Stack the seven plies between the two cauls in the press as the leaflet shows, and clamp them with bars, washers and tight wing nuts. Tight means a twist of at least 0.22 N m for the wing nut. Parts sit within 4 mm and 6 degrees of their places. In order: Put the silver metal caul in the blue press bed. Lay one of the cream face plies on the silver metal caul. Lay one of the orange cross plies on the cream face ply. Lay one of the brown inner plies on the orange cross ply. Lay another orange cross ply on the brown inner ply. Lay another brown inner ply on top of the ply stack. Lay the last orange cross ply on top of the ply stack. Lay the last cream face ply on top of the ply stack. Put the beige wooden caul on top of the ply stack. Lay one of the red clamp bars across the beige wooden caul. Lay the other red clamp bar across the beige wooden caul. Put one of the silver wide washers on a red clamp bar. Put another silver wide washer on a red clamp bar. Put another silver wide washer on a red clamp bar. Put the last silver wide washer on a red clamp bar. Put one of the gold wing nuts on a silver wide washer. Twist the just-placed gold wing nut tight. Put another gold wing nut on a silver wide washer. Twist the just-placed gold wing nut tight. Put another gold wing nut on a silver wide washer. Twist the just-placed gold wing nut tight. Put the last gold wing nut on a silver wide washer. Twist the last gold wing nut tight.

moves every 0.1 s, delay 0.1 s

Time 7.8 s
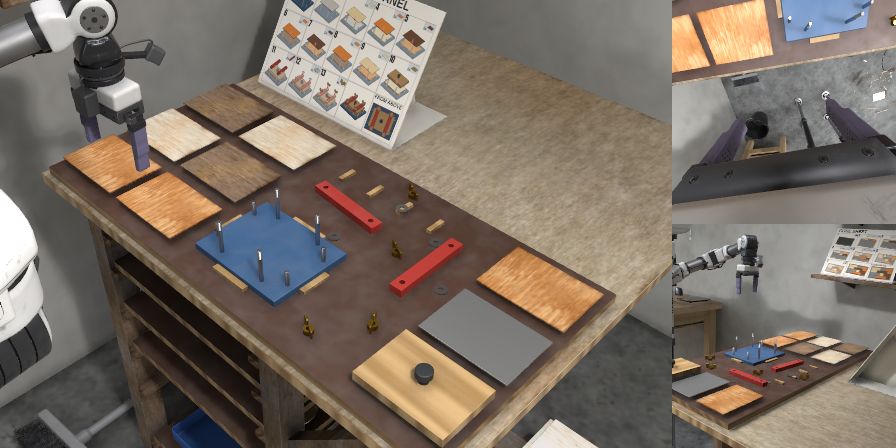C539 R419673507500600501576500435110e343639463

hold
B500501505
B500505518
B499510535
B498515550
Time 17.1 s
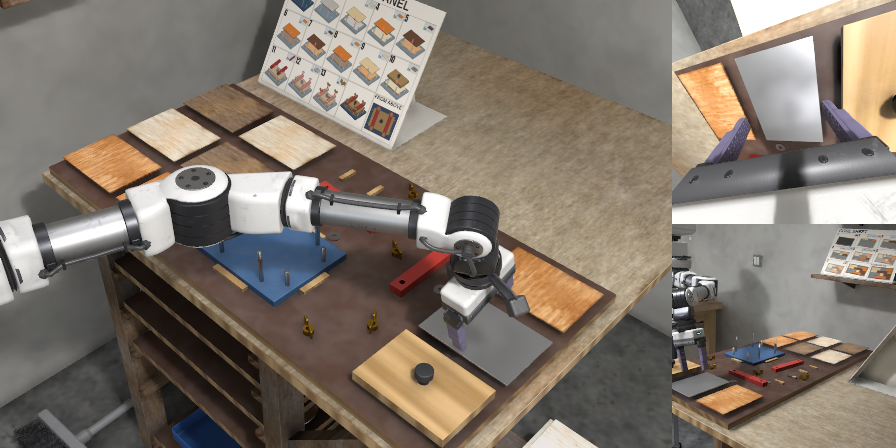C539 R558721464519596519432527431100e458667461

R500517500496500504500
R501514500
R501511501
R501508501502500498500
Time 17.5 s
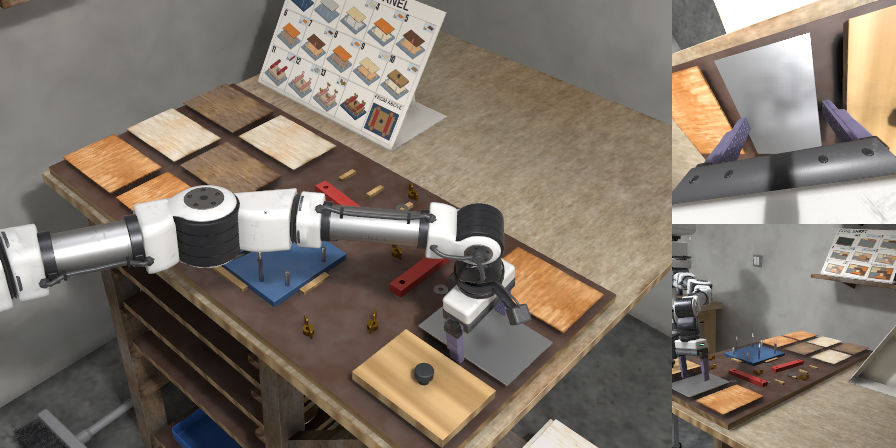C539 R558728464515598515431521430100e460670456

R501505502504500497500e494498510
R503500503507500493500e491497518
R505495505511500489500
R505494506513500487500
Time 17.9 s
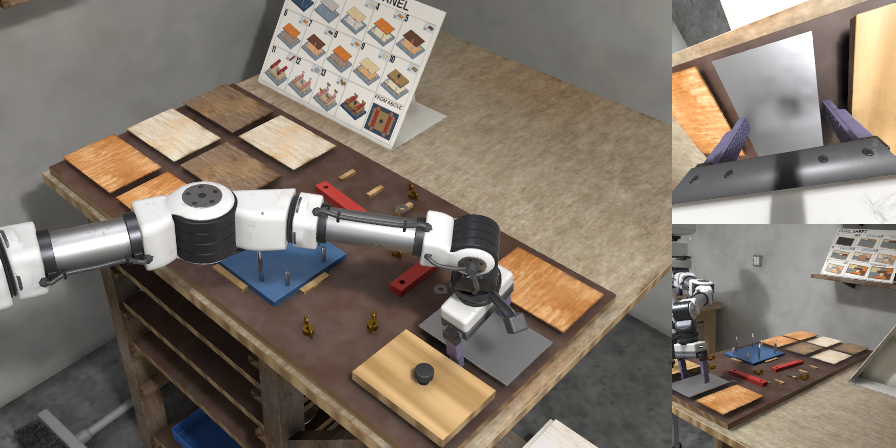C539 R559729464519596520432528432101e458669460

R505494506514500486500
R504494505514500486500e490493517
R503495504514500486500e491492514
R502495504513500486500
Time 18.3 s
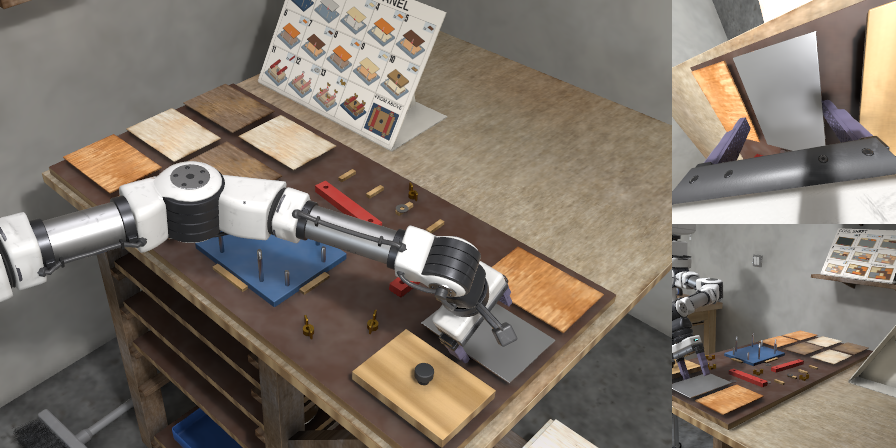C539 R560724465539584539441555441101e452666471

R502494503514500486500
R501492501514500486500
R499489499514500487500
R498487497512500488500
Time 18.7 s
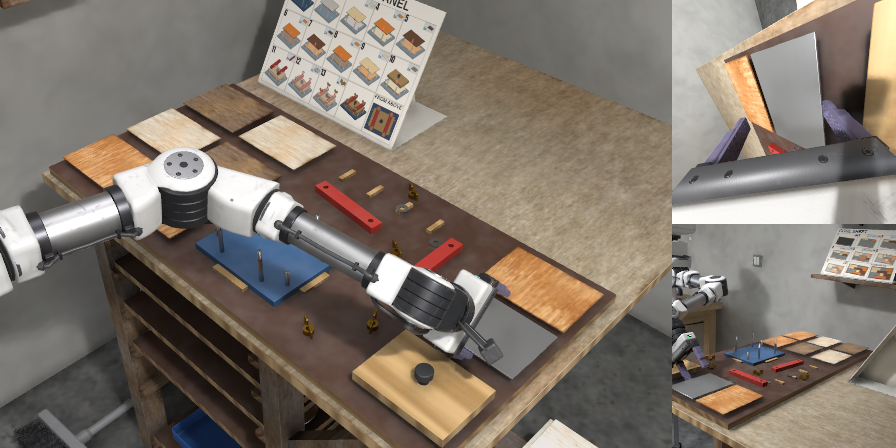C539 R560721466553566553454575453100e450665474

R497488497509500490500e498493502
R498493498505500494500
hold
hold
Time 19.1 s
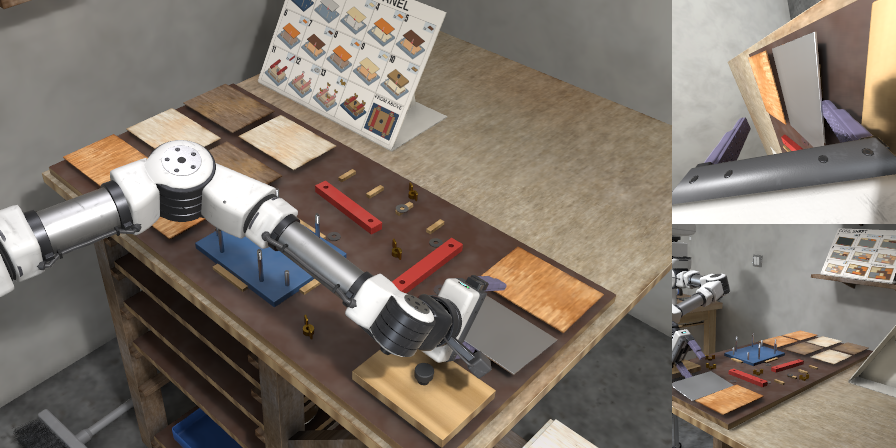C539 R559717465560553560463585462100e449663474

R500501499500500500460
R500501500500500500460
R500500500500500501460
hold
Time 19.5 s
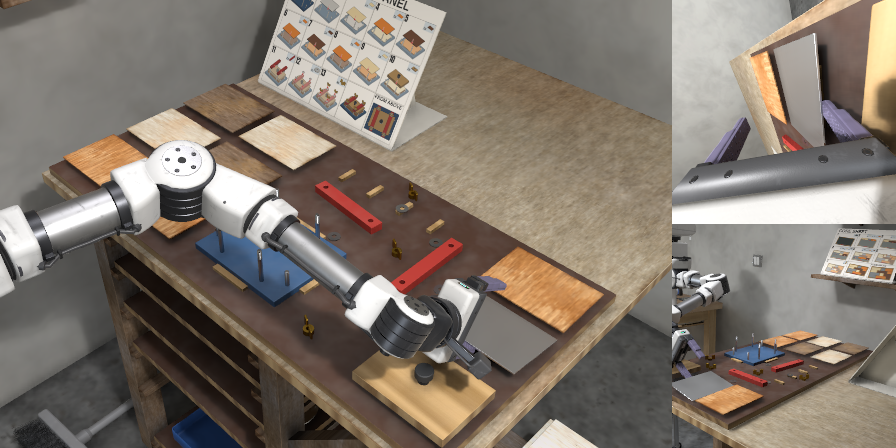C539 R559717464560553560463585462100e449663474

R500499500500500500460
R500500500500500500460
R500500500500500500460
R500500500500500500460
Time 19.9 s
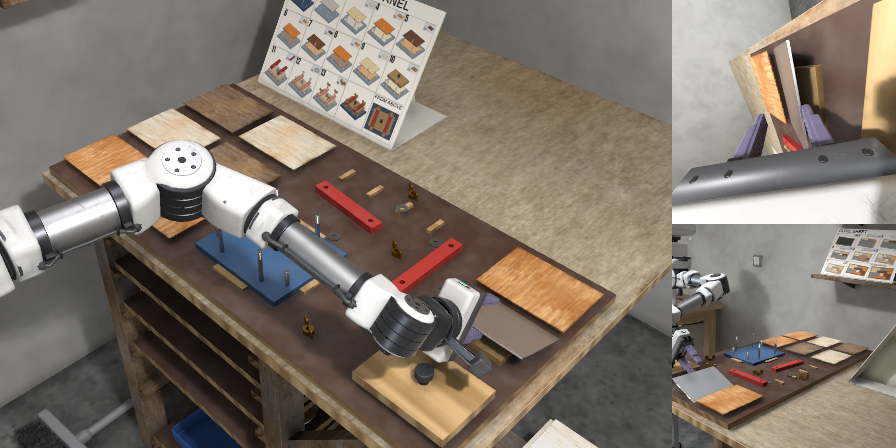C539 R559717465560553560462585462042e449663474

R500500500500500500473
hold
hold
hold
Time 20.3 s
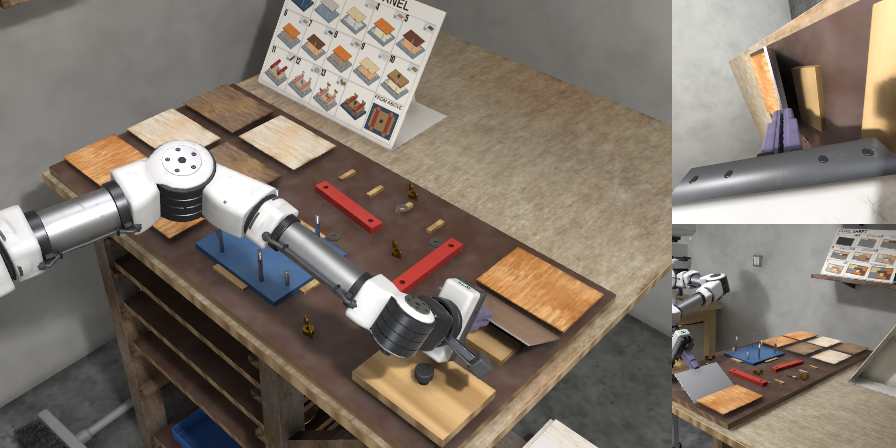C539 R559717465560553560462585462003e449663474

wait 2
R496495498
R492488496
R487477500
R482469507
R475466514501499499500e479476521
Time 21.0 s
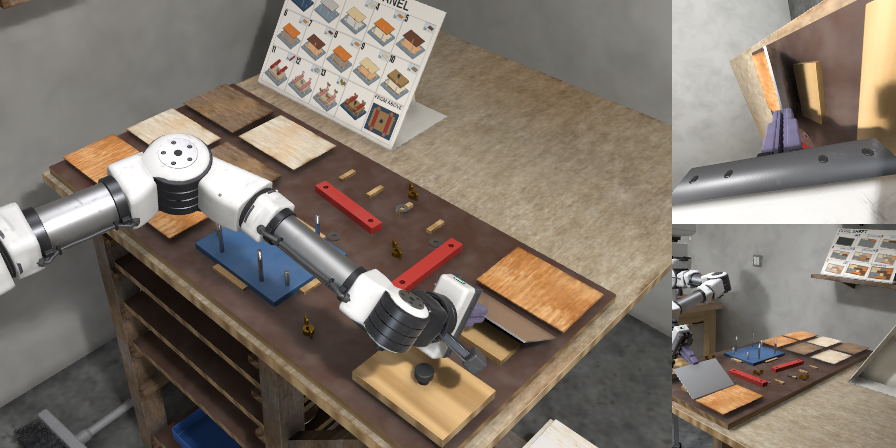C539 R555711464560554560462584462003e446658478

R467468518e472473525
R459475522502500498500e465476529
R453483525502500498500e460483531
R449490526502499498500e457487530
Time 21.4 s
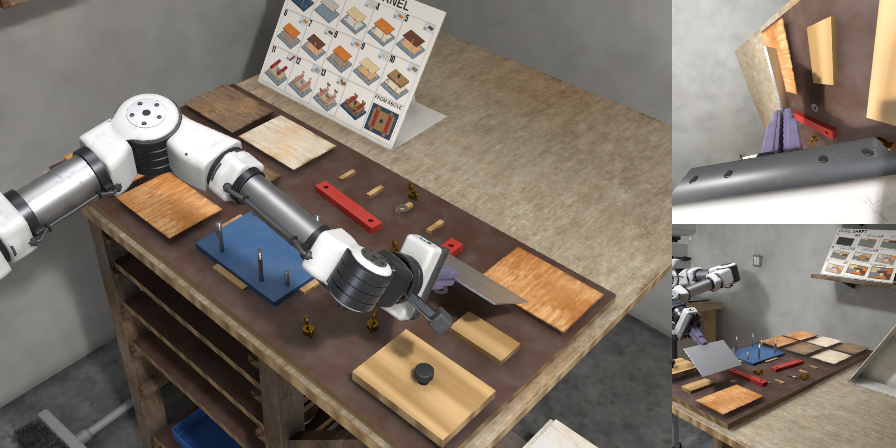C539 R540699472561551561464586464003e432648490

R448493526503499498500e454487528
R447494526503500498500e451487525
R447494526503500498500e449488522
R447494526502499497500e447489519
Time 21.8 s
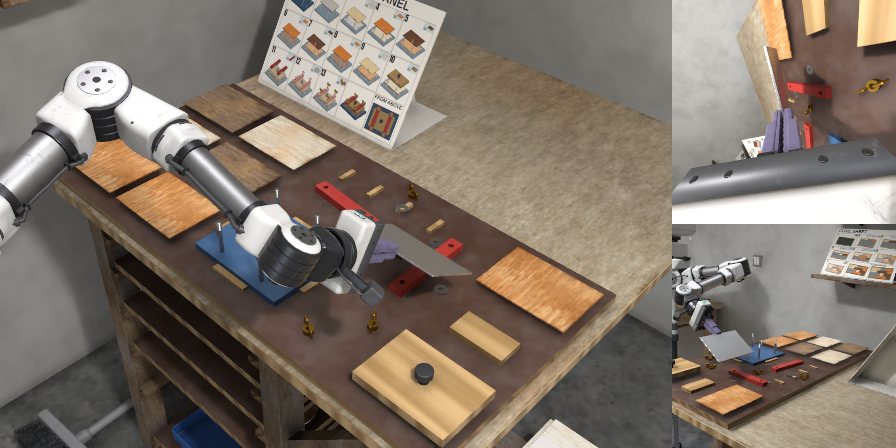C539 R518696482562548563466588467003e411643501

R448494526502499497500e446489515
R448494526503500498500e443490512
R448495525503500498500e441491508
R449496524502500498500e437502507
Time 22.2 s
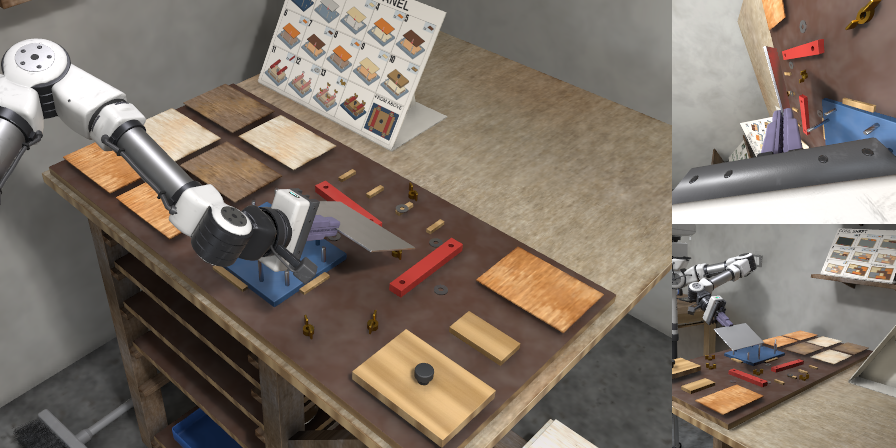C539 R497694493563543564469590470003e387639506

R452497523501499498500e436513506
R455498522501499498500
R458500520
R463503517502500499500
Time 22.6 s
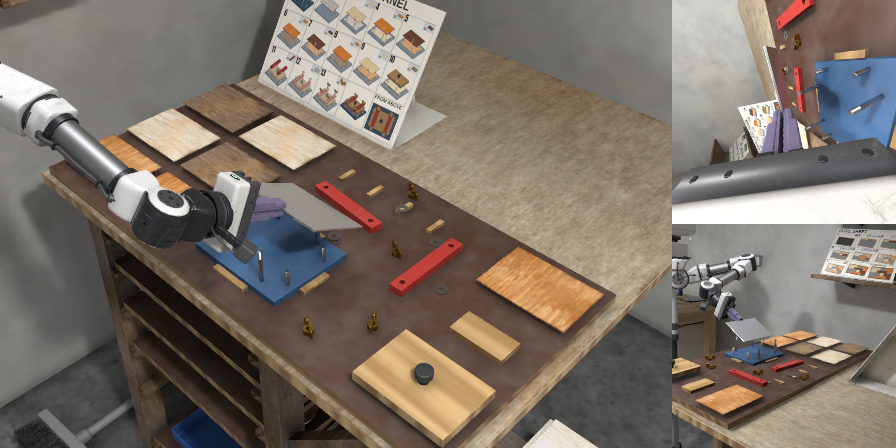C539 R476693502564541565471591471003e361642506

R469507515503500498500
R482511511504500496500
R494512506505500495500e493519502
R501509502504500496500e501513504
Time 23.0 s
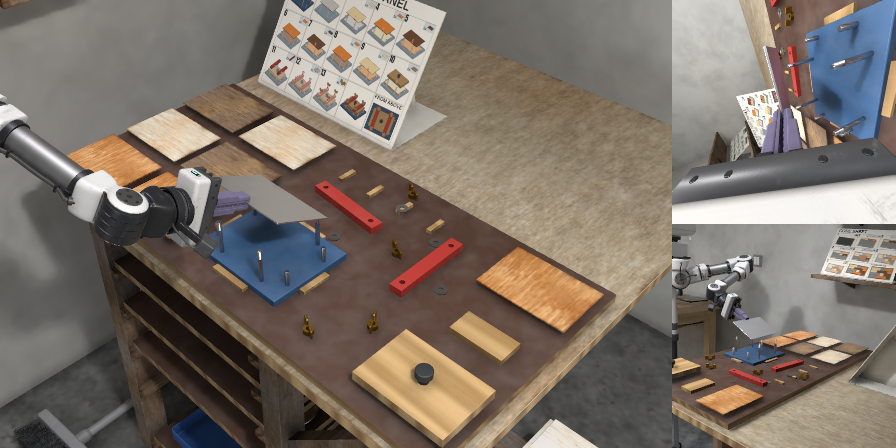C539 R466697508566535567475594475003e350648505

hold
hold
hold
R499506500
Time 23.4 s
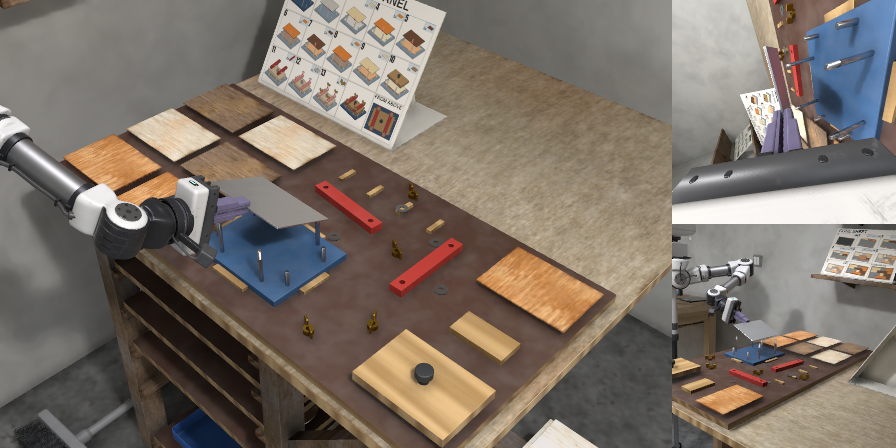C539 R466698508566532568477595477003e351649505

R498514501
R498521501
R500524501
R501523500
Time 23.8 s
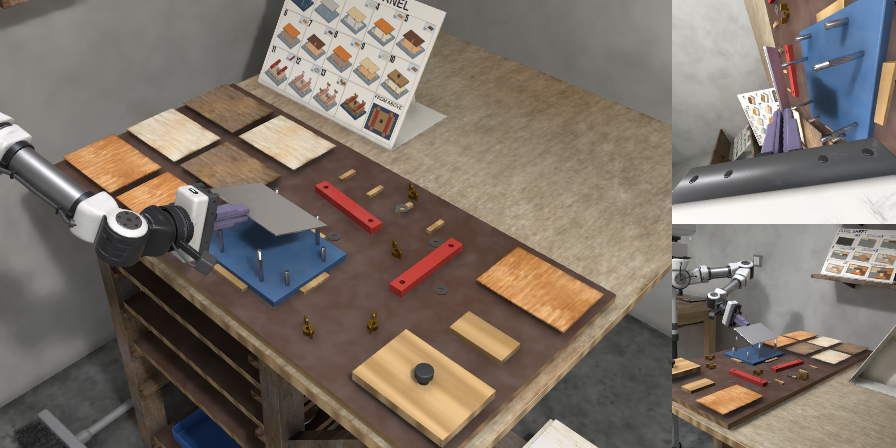C539 R465705509566532568477595477003e351656506

R501520500e505513503
R500517501
R500515501
R500514500
